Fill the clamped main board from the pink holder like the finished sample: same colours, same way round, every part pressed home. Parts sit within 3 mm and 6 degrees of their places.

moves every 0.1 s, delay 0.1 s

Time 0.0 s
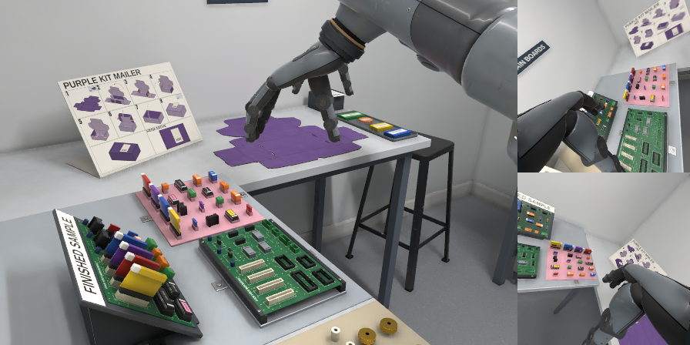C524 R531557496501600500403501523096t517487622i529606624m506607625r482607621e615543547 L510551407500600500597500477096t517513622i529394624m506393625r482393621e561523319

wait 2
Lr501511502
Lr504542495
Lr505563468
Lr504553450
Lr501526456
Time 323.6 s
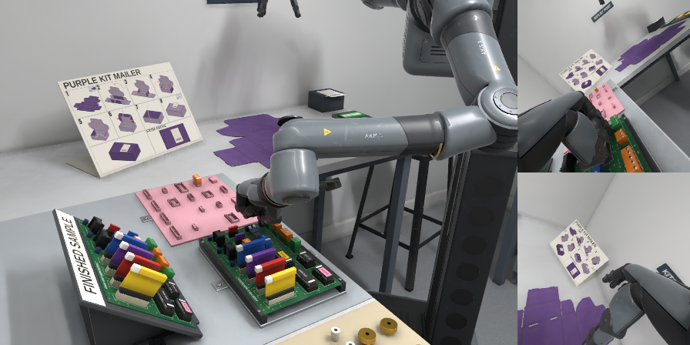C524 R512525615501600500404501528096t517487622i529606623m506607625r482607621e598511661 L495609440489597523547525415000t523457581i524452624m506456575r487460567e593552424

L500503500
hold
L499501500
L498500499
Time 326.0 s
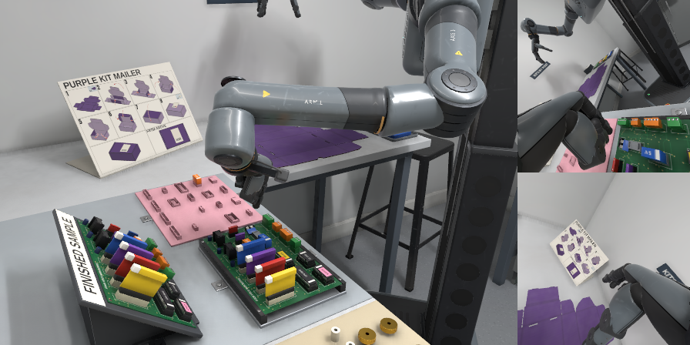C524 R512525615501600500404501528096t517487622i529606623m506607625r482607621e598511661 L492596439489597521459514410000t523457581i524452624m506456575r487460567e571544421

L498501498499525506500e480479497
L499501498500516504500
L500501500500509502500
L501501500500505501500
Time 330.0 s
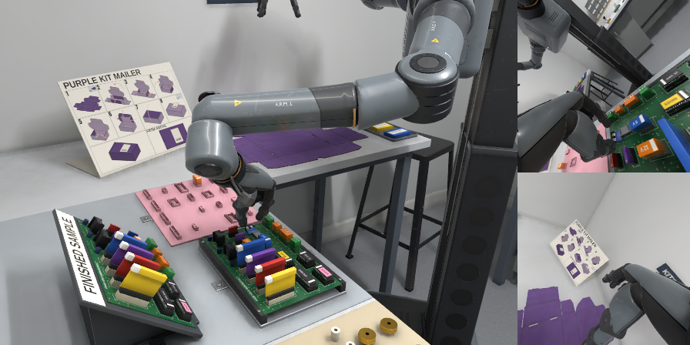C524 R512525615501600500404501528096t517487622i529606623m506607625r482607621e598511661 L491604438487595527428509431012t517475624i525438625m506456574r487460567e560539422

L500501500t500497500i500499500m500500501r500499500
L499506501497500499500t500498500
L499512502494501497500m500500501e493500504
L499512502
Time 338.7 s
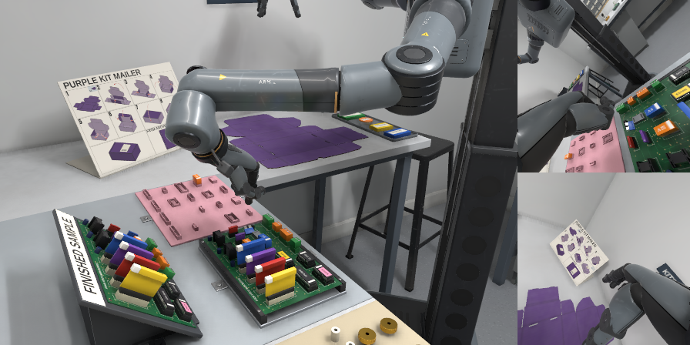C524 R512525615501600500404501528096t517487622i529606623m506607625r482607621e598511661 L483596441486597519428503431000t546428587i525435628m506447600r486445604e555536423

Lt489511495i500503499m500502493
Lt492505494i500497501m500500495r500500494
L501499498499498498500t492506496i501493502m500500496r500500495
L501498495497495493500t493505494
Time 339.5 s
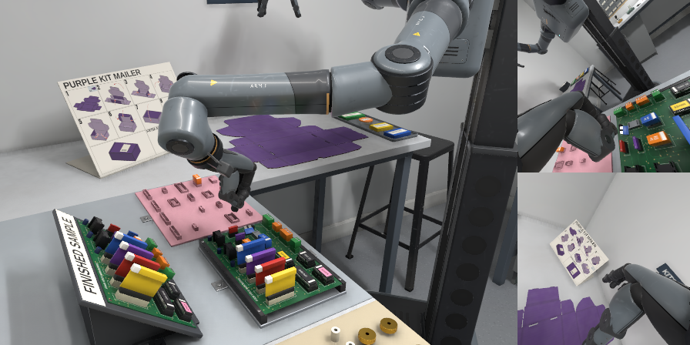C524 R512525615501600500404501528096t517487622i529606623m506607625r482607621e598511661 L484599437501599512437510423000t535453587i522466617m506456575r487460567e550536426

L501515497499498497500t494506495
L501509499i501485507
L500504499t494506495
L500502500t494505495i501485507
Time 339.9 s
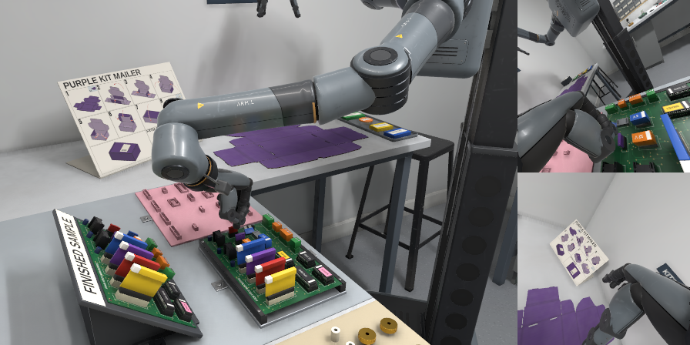C524 R512525615501600500404501528096t517487622i529606623m506607625r482607621e598511661 L485606435509599510442513419000t535455586i522465617m506456575r487460567e545537430

L500501500t498502497i500494502
Lt499500498
Lt498499499
Li500498501
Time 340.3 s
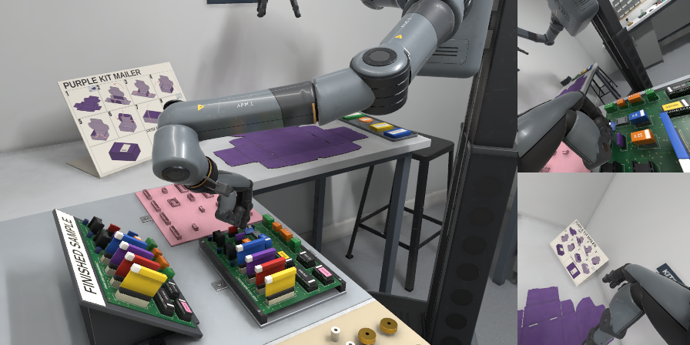C524 R512525615501600500404501528096t517487622i529606623m506607625r482607621e598511661 L485606435508599510442513419000t529459582i524450624m506456575r487460567e545538430

L500500500t498498499i500498501
Lt497498499
L500500500501499500500i500501500
Li500501500
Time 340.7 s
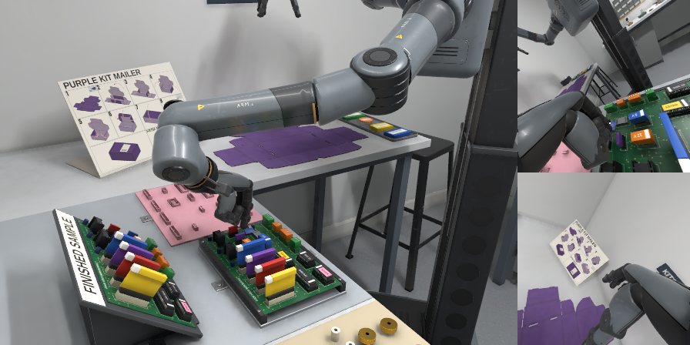C524 R512525615501600500404501528096t517487622i529606623m506607625r482607621e598511661 L485606435508599510442513419000t526458581i524448625m506456575r487460567e545538430

L501500500500500500500i500502500
L500500500t499499500i500504499
hold
Li500503499
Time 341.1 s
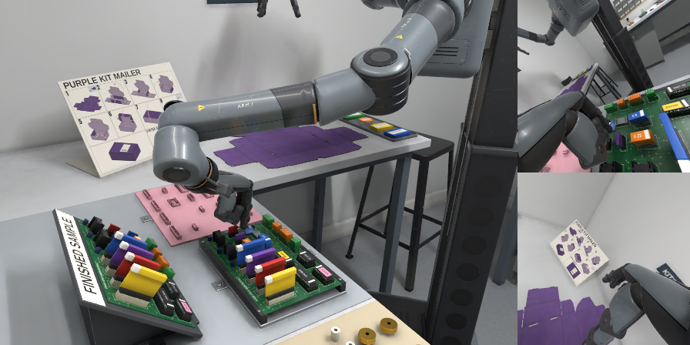C524 R512525615501600500404501528096t517487622i529606623m506607625r482607621e598511661 L485606435508599511443513419000t524457581i524450625m506456575r487460567e545538430

L500501499
L499503497500500501500
L498505497
L499506498
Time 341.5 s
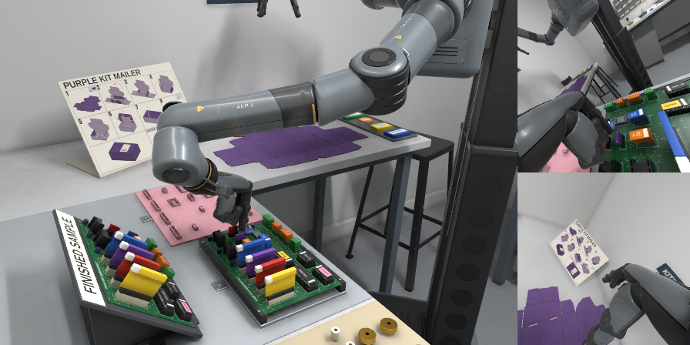C524 R512525615501600500404501528096t517487622i529606623m506607625r482607621e598511661 L484607434508599511442513419000t524456581i524452624m506456575r487460567e544538431

L499506499
L499505500
L500503501
hold
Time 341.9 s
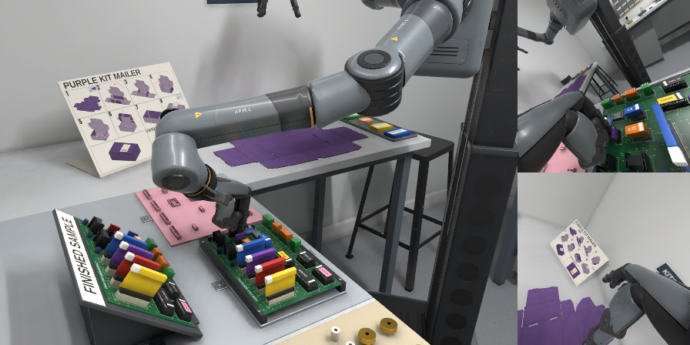C524 R512525615501600500404501528096t517487622i529606623m506607625r482607621e598511661 L484609434507599511443513419000t524456581i524452624m506456575r487460567e543539432

L501500501
hold
L501500502
L501500503
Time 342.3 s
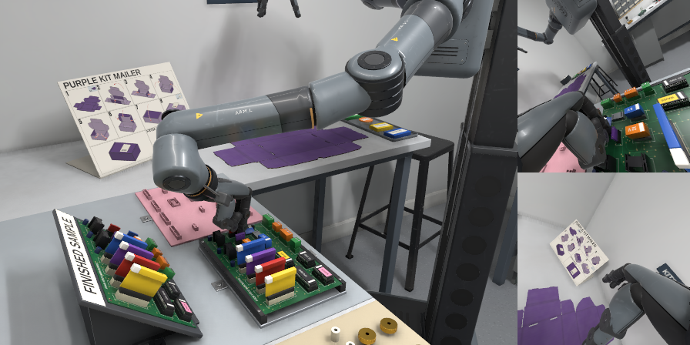C524 R512525615501600500404501528096t517487622i529606623m506607625r482607621e598511661 L484610434507599511443513419000t524456581i524452624m506456575r487460567e543539432

L502500503
L503500503
L504500503
L504500502
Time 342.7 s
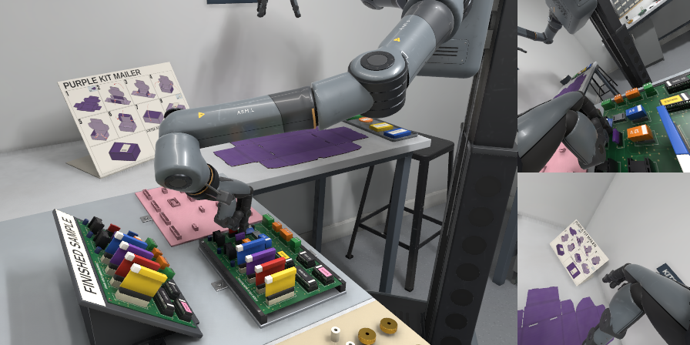C524 R512525615501600500404501528096t517487622i529606623m506607625r482607621e598511661 L485610435507599510443513419000t524456581i524452624m506456575r487460567e545539431

L504499502
L505500502
L504500502
L503500501
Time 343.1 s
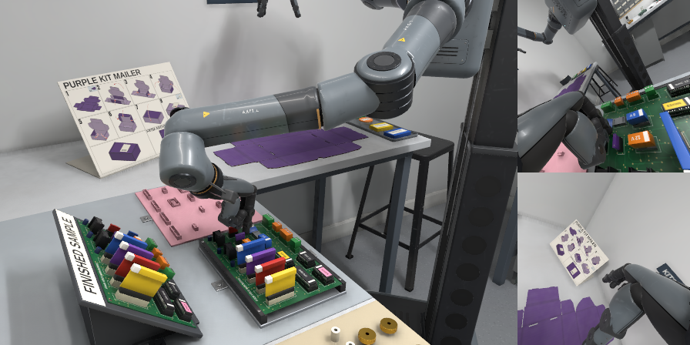C524 R512525615501600500404501528096t517487622i529606623m506607625r482607621e598511661 L487610437507599510442513419000t524456581i524452624m506456575r487460567e547539429

hold
hold
L500500501
hold
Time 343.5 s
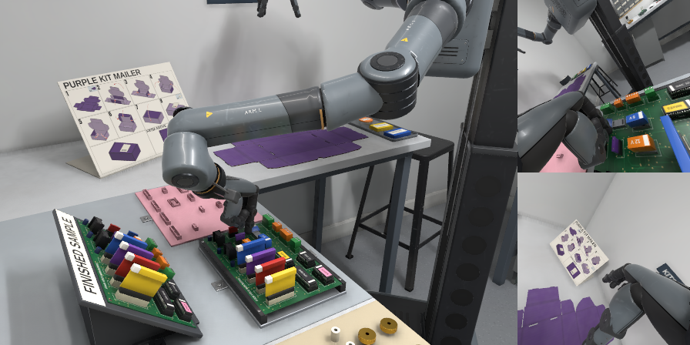C524 R512525615501600500404501528096t517487622i529606623m506607625r482607621e598511661 L487610437507599510442513419000t524456581i524452624m506456575r487460567e548539429

hold
hold
hold
L501500501
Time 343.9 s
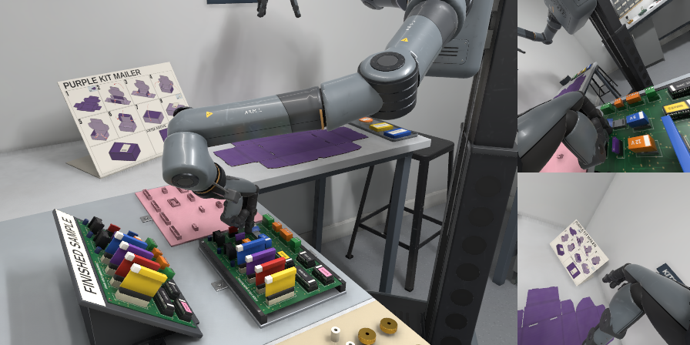C524 R512525615501600500404501528096t517487622i529606623m506607625r482607621e598511661 L487610437507599511442513419000t524456581i524452624m506456575r487460567e548539429

L502500502
L503499502
L504500502
L504500502
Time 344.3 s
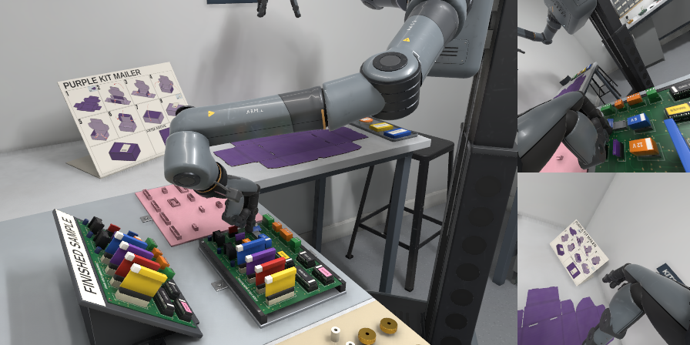C524 R512525615501600500404501528096t517487622i529606623m506607625r482607621e598511661 L488610438507599510442513419000t524456581i524452624m506456575r487460567e549539428

L504500502
L504500502
L503500501
L502500501
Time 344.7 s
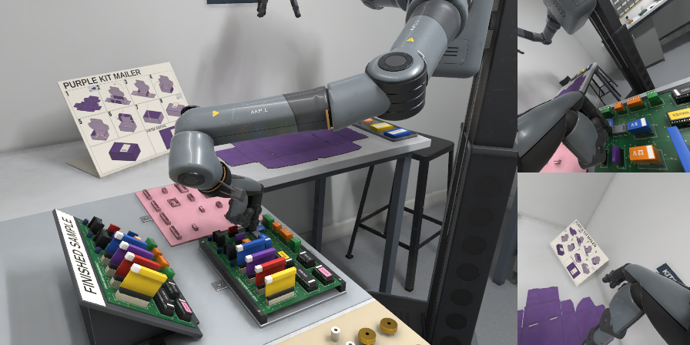C524 R512525615501600500404501528096t517487622i529606623m506607625r482607621e598511661 L490610439508599510442513419000t524456581i524452624m506456575r487460567e551539427

L502500501
L502500501
hold
hold
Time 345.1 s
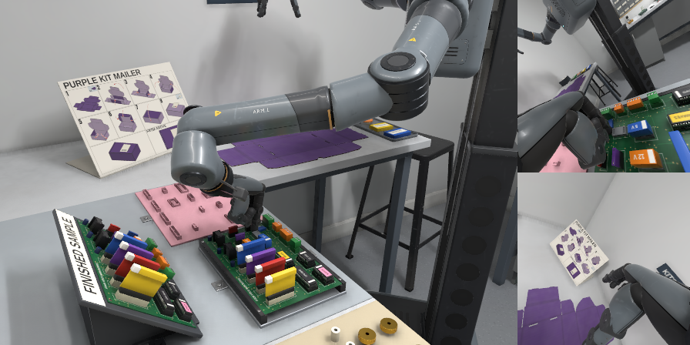C524 R512525615501600500404501528096t517487622i529606623m506607625r482607621e598511661 L491610439507599510442513419000t524456581i524452624m506456575r487460567e552539426

L501499500
L500498500
L499497499
L498495499
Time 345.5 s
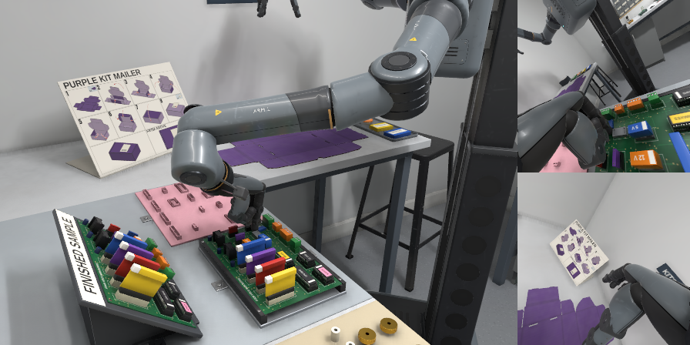C524 R512525615501600500404501528096t517487622i529606623m506607625r482607621e598511661 L491609439507599510442513419000t524456581i524452624m506456575r487460567e552539426

L498492498
L498489498
L498487498
L498489499
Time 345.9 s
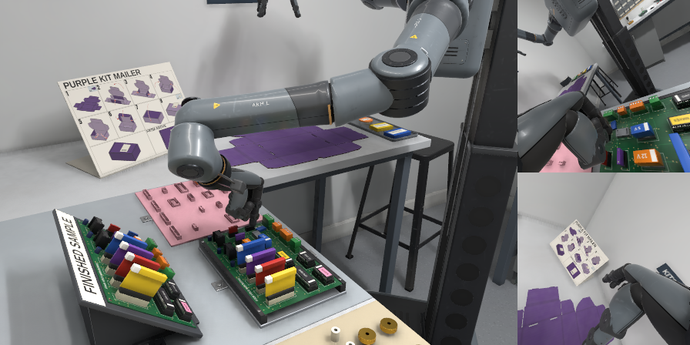C524 R512525615501600500404501528096t517487622i529606623m506607625r482607621e598511661 L490606438507599510442513419000t524456581i524452624m506456575r487460567e552537425

L498493499
hold
L500499500
hold
hold
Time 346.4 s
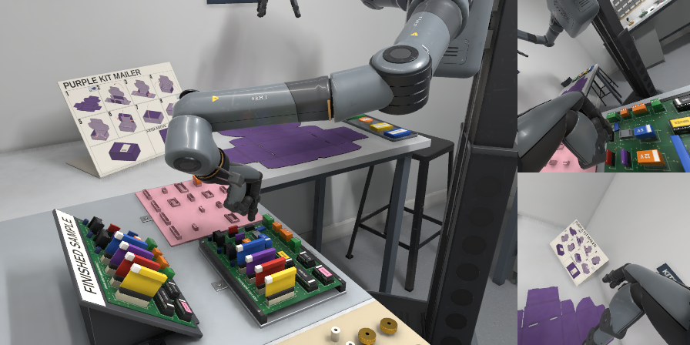C524 R512525615501600500404501528096t517487622i529606623m506607625r482607621e598511661 L489603438508599510442513419000t524456581i524452624m506456575r487460567e552536425

L501496500500494500500
L502493501499487500500
L504493501497478500500e523487484
L506494502496471500500e530481480
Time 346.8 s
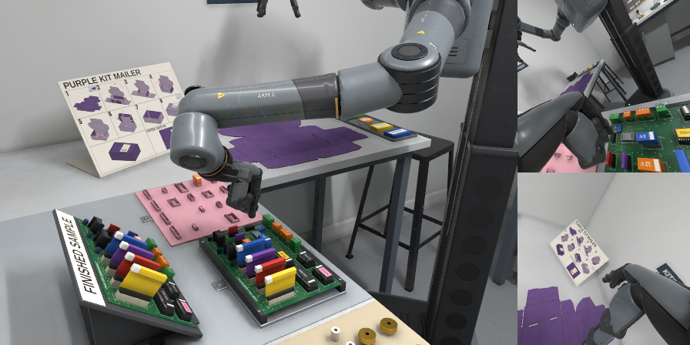C524 R512526615501600500404501528096t517487622i529606623m506607625r482607621e598511661 L490601439506599510453512412000t524456581i524452624m506456575r487460567e554535423

L507495503496466500500
L506497503496463500500
L506498503497461499500
L505499504497462498500
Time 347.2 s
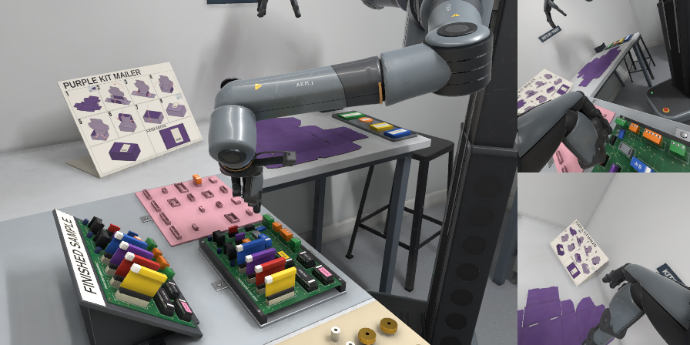C524 R512525615501600500404501528096t517487622i529606623m506607625r482607621e598511661 L492600440503600506502506400000t524456581i524452624m506456575r487460567e568526415

L505500504497464498500e526474491
L504501503498468498500e522472493
L503501503499477499500
L502502503499486499500
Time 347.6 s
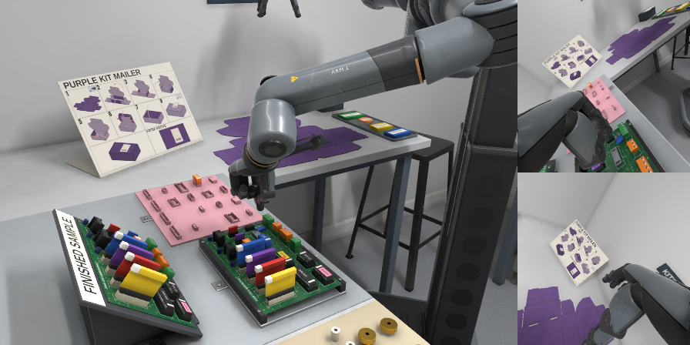C524 R512526615501600500404501528096t517487622i529606623m506607625r482607621e598511661 L494600442504600505550502413000t524456581i524452624m506456575r487460567e580515411

L501501502500492499500
L501502501500496500500
L500501501500498500500
hold
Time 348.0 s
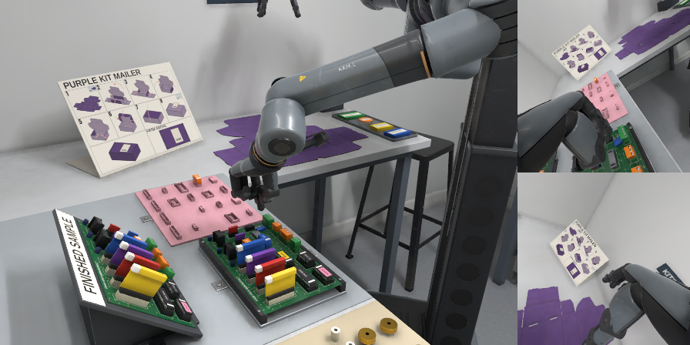C524 R512525615501600500404501528096t517487622i529606623m506607625r482607621e597512661 L494601443505600505559501419000t524456581i524452624m506456575r487460567e582512410

L500500500
L500501500
hold
hold
hold
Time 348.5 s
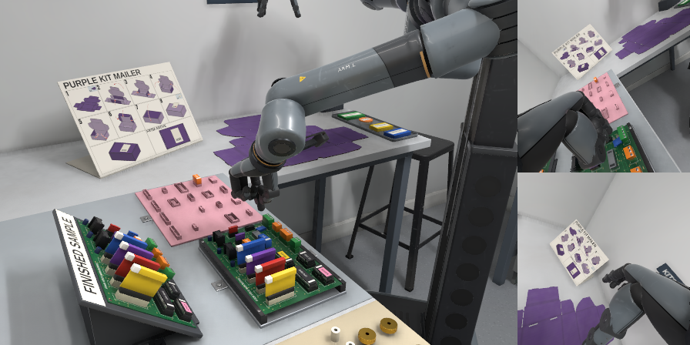C524 R512525615501600500404501528096t517487622i529606623m506607625r482607621e598512661 L494601443505600505559501419000t524456581i524452624m506456575r487460567e582512410

Lt500499502i500498501
Lt499501515i501484504
Lt496518536i503463504
Lt494546540i504455501
Lt495552526i504458496
Lt497541507
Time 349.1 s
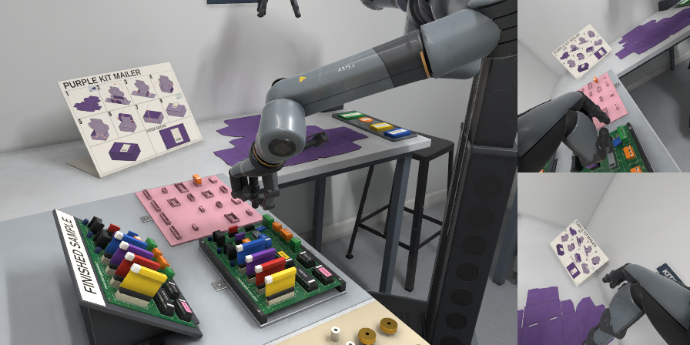C524 R512525615501600500404501528096t517487622i529606623m506607625r482607621e597512661 L494601443505600505559501419016t520471615i526421629m506456575r487460567e582512410

Lt499520498
hold
Lt500503499
hold
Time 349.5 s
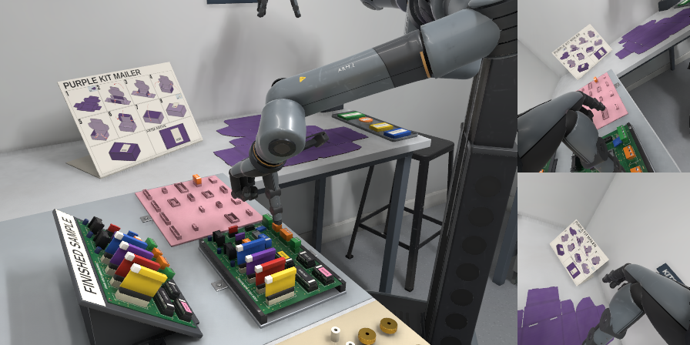C524 R512525615501600500404501528096t517487622i529606623m506607625r482607621e597512661 L494601443505600505559501419070t517512622i529395624m506456575r487460567e582512410

Lt500501500
Lt500490502i500503501
Lt500484501i499509501
Lt500483497i499511501
L500501500t500488493i499512499
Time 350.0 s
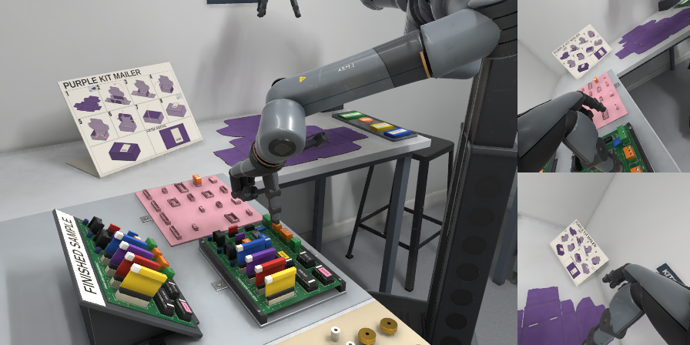C524 R512525615501600500404501528096t517487622i529606623m506607625r482607621e597512661 L494601443505600505559501419055t517501623i528402625m506456575r487460567e582512410

Lt500488486i499511494
Lt500488487i499512488
Lt500489491i499512485
Lt500490496i499510489
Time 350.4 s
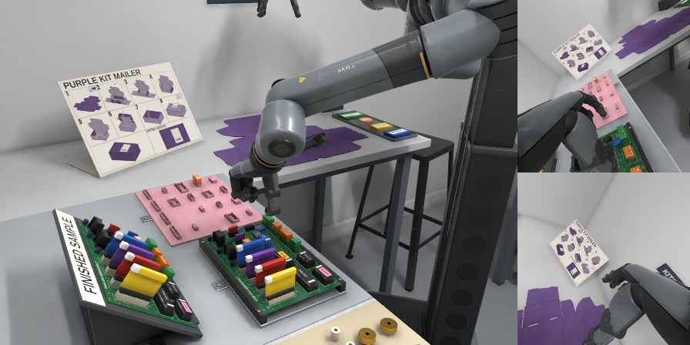C524 R512525615501600500404501528096t517487622i529606623m506607625r482607621e597512661 L494601443505600505559501419031t517485609i527418617m506456575r487460567e582512410

Lt500494499i499510495
Lt500496500i499509499
Li499505500
Li500503500
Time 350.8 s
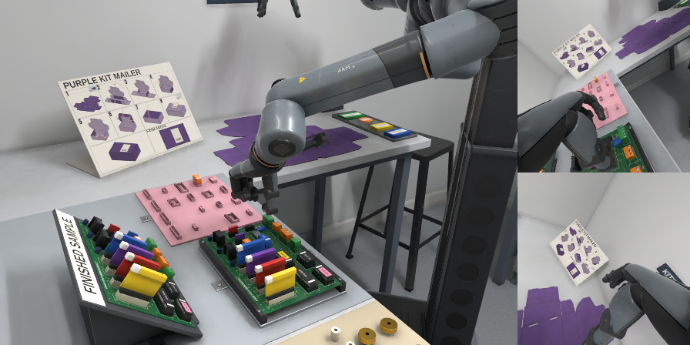C524 R512525615501600500404501528096t517487622i529606623m506607625r482607621e597512661 L494601443505600505559501419017t517477608i526430609m506456575r487460567e582512410

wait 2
Lt500500499i500503499m500500499r500500499
Lt500499500i500501500m500501500r500499500
Lt500499500i500502500m500500499
Lt500497499i500503499m500500497r500500497
L500501500t500499500i500499500m500499500r500501500
Lm500500501r500500501
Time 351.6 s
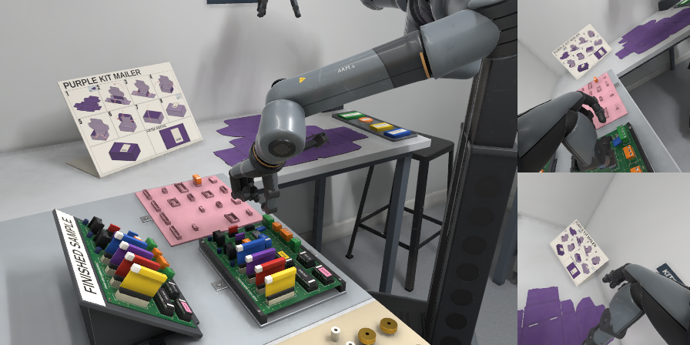C524 R512525615501600500404501528096t517487622i529606623m506607625r482607621e597512661 L494601443505600505559501419012t517474607i526435608m506456573r487460565e582512410

L500501500r500500502
L500502500m500500501
hold
L500502500
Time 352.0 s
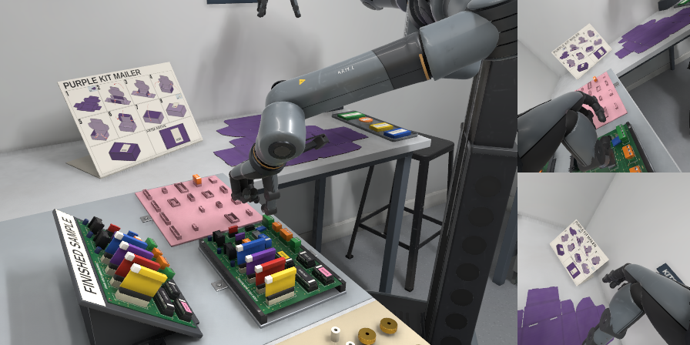C524 R512525615501600500404501528096t517487622i529606623m506607625r482607621e597512661 L494602443505600505559501419014t517475608i526433609m506456575r487460567e581512410

L500502500
L500503500
L501503500
L501503500
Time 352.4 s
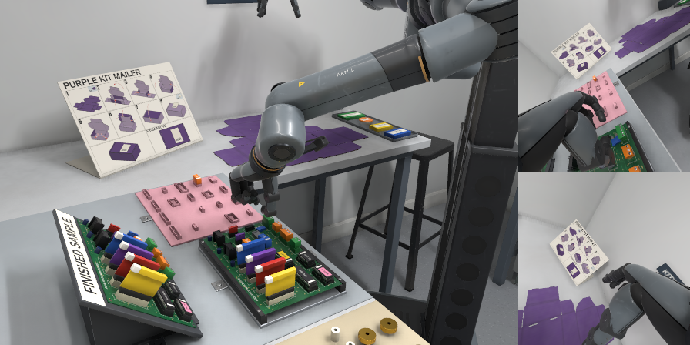C524 R512525615501600500404501528096t517487622i529606623m506607625r482607621e597512661 L494603443505600505559501419014t517475608i526433609m506456575r487460567e581513410

L500504500
L500504500
L500504500
L500504501
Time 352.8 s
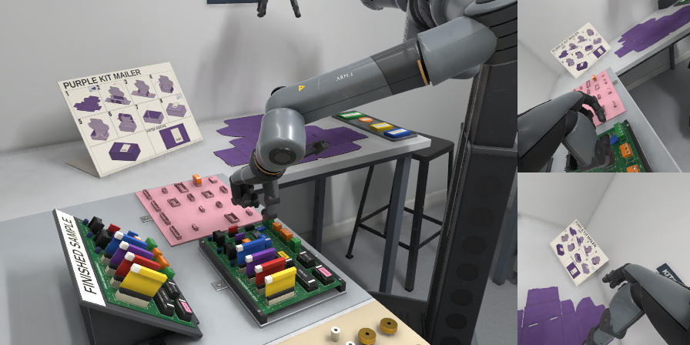C524 R512525615501600500404501528096t517487622i529606623m506607625r482607621e597512661 L494605443505600505559501419014t517475608i526433609m506456575r487460567e581514411

L500505501
L500505500
L500504500
L501503500
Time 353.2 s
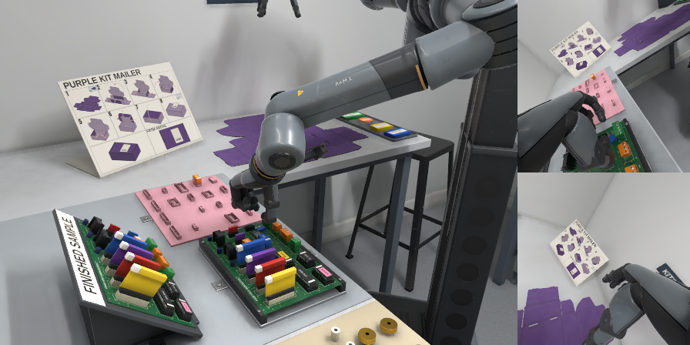C524 R512525615501600500404501528096t517487622i529606623m506607625r482607621e597512661 L494607443505600505559501419014t517475608i526433609m506456575r487460567e581515411

L501503500
L500503500
hold
hold
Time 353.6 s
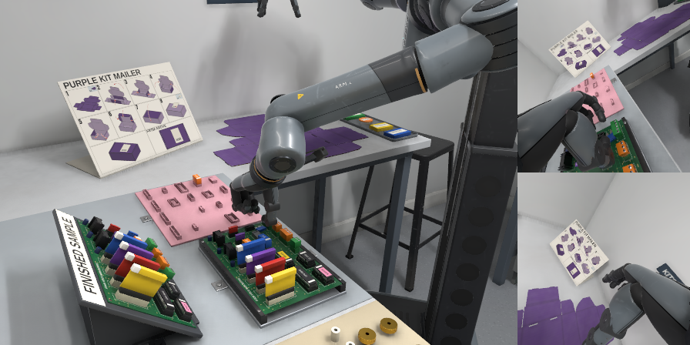C524 R512525615501600500404501528096t517487622i529606623m506607625r482607621e597512661 L494608443505600505559501419014t517475608i526433609m506456575r487460567e580516411

L500500500
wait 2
L500506499
L501512497500500499500
L501513497e495507502
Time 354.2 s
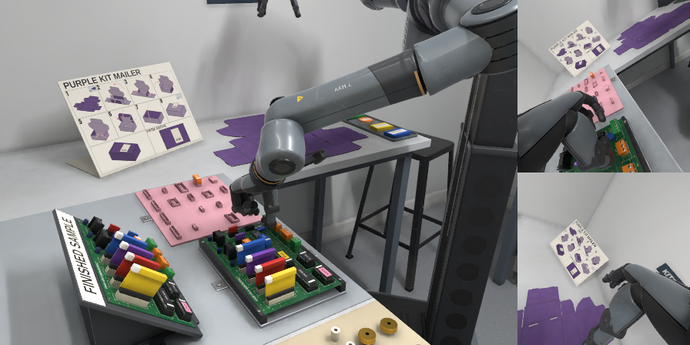C524 R512525615501600500404501528096t517487622i529606623m506607625r482607621e597512661 L494610443505600505559501419014t517475608i526433609m506456575r487460567e580517411

L500511500
L500508501
L501505501
L500501499
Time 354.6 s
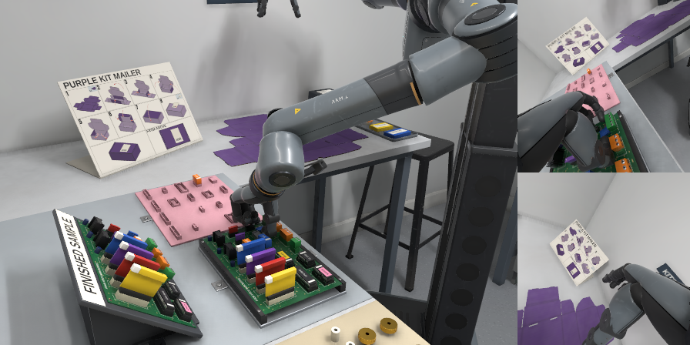C524 R512525615501600500404501528096t517487622i529606623m506607625r482607621e598511661 L495614442506600505559501420014t517475608i526433609m506456575r487460567e579520412

L500501499
hold
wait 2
L500501500499500499500t500501500
L500501500498500499500
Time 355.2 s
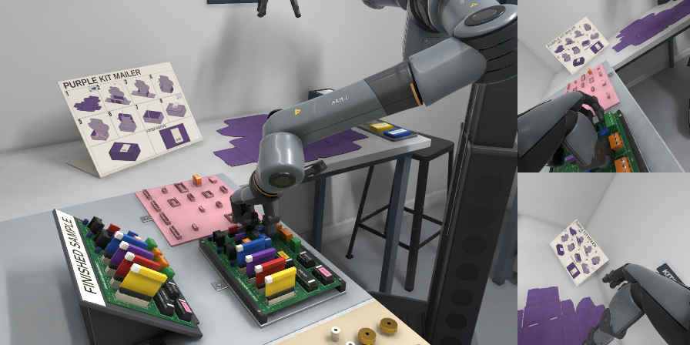C524 R512525615501600500404501528096t517487622i529606623m506607625r482607621e598511661 L495614442506600505559500420014t517474607i526433609m506456575r487460567e579521412

hold
hold
Lt500497500i500502501
Lt500495500i500504500
hold
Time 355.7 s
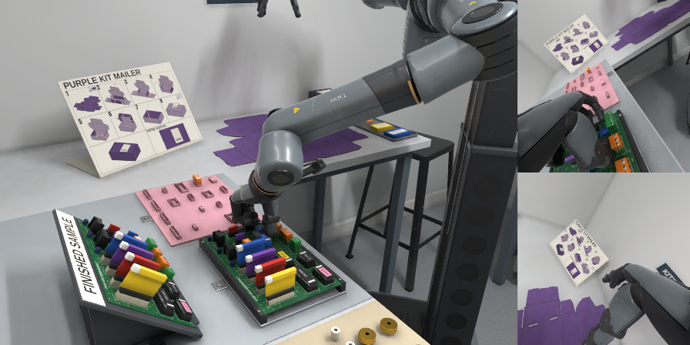C524 R512525615501600500404501528096t517487622i529606623m506607625r482607621e598511661 L495615442506600503559499420014t517475607i526433608m506456575r487460567e578520412

Li500505500
Lt500498500i500504500
Li500504500
Lt500498500i500504500
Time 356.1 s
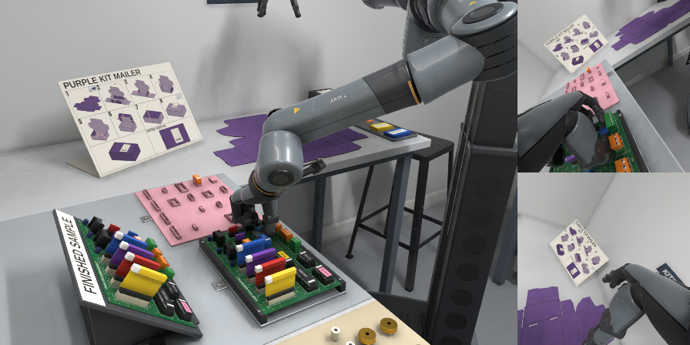C524 R512525615501600500404501528096t517487622i529606623m506607625r482607621e598511661 L495615442506600503559499420007t517470607i525438608m506456575r487460567e578520412

Lt500499500i500502500
Lm500500499r500500499
Lt500498499i500502499m500500497r500500497
L500500500
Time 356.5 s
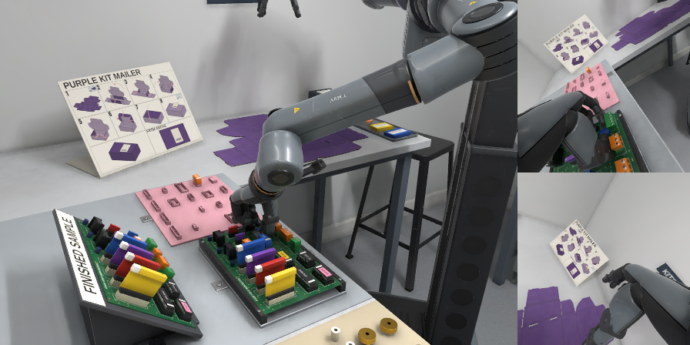C524 R512525615501600500404501528096t517487622i529606623m506607625r482607621e598511661 L495614442506600503559499420005t517470607i525440609m506456575r487460567e578520412

L500499500t501496499i500504499m500500497r500500497
L500496500m500500497r500500497
L500494500m500500497r500500497
L500492500i500505498m500500497r500500497
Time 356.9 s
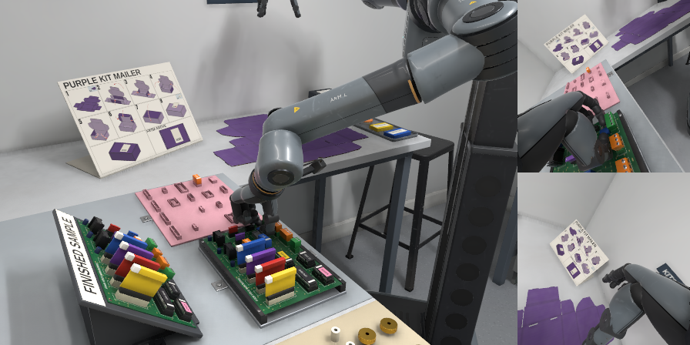C524 R512525615501600500404501528096t517487622i529606623m506607625r482607621e598511661 L495614442507600503559498420004t517469607i525441609m506456571r487460563e578519411

L500491500m500500497r500500497
L499490500m500500497r500499498
L500491500
L500492500
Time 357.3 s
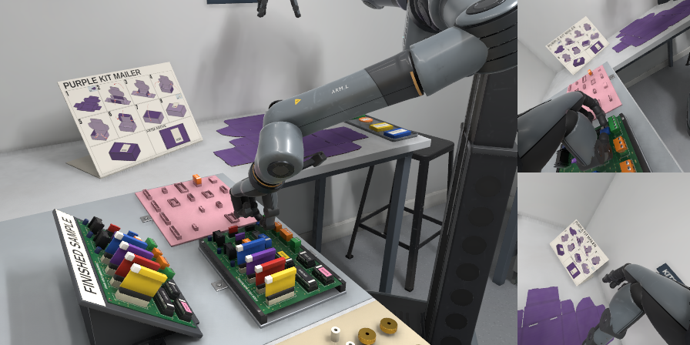C524 R512525615501600500404501528096t517487622i529606623m506607625r482607621e598511661 L494610442506600503559498420004t517469607i525441609m506456567r487459559e579517411

L500493500t501496499m500500499r500499499
L500494499
L500495499
L500497500
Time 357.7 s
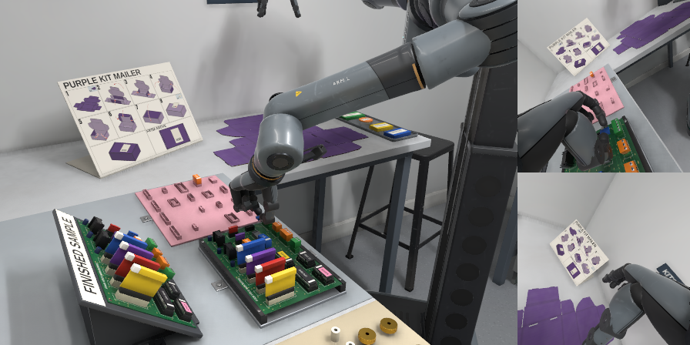C524 R512525615501600500404501528096t517487622i529606623m506607625r482607621e598511661 L494607442507600503559499419004t517469608i525441610m506456566r487458558e579515411

hold
L500499500
hold
hold
L497497509500499501500e496493500
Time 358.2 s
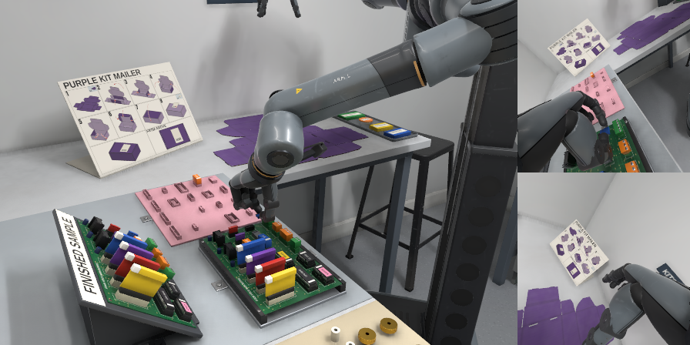C524 R512525615501600500404501528096t517487622i529606623m506607625r482607621e598511661 L495606442507600503559498419004t517469608i525441610m506456565r487458558e580514411

L492494519
L487494533500499502500
L483497545500498504500
L480501554500497505500
